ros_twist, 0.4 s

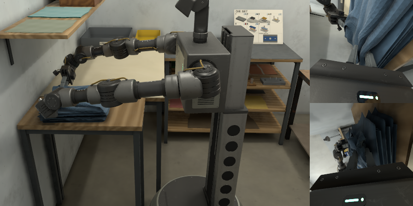R 736 -252 85, 13 91 -39, -7 -39 -92, 23. L 740 -57 84, 9 -92 -39, -5 38 -92, 23. Base. Camera 342 1380 803, -6 -89 -45, -100 7 0

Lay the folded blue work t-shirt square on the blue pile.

right_twist: {linear: {x: -0.002, y: -0.003, z: 0.004}, angular: {x: 0.07, y: -0.12, z: 0.00}}
right_gripper: {position: 0.028}
left_twist: {linear: {x: -0.002, y: 0.002, z: 0.005}, angular: {x: -0.07, y: -0.12, z: 0.00}}
left_gripper: {position: 0.029}
cmd_vel: {linear: {x: 0.000, y: 0.000}, angular: {z: 0.000}}
